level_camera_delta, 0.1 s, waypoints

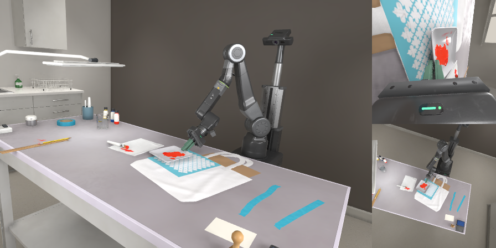R 21 425 1216, -61 61 -50, -48 -79 -38, 5. Camera 450, 2 23 97, 100 -7 0

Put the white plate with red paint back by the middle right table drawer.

R500485500495499506495
